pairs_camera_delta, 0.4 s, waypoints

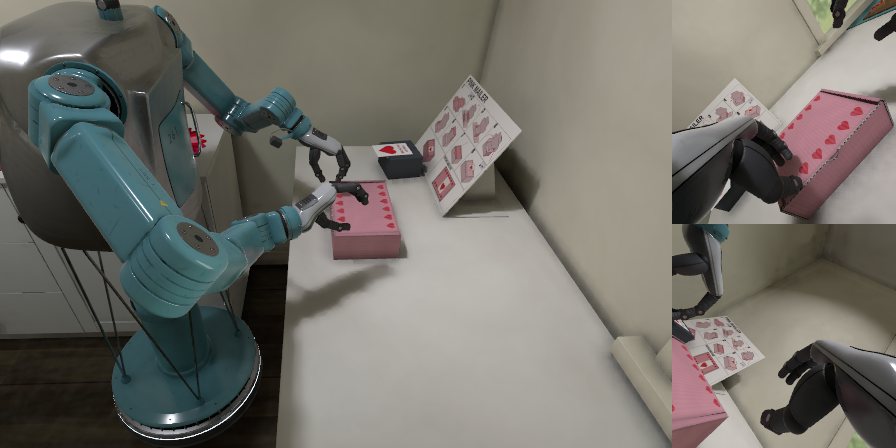R 35 -24 869, 75 27 61, 47 -86 -19, 50, tips 15 14 124, 21 79 125, 4 79 125. L -15 -122 1079, 11 79 61, -99 5 11, 26, tips 15 -26 124, 21 -67 125, 4 -68 125. Base. Camera 1446, 2 -79 -61

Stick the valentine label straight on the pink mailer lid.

R: position x=+1 y=+1 z=+1 rotation rx=-0.7 ry=-1.7 rz=+0.3 grip=+1 thumb thumb_x=+0 thumb_y=-1 thumb_z=+0 | L: position x=+2 y=-3 z=+3 rotation rx=+0.2 ry=+0.0 rz=-0.2 grip=+2 thumb thumb_x=+0 thumb_y=+2 thumb_z=+0 index index_x=+0 index_y=-1 index_z=+0 middle middle_x=+0 middle_y=+0 middle_z=+0
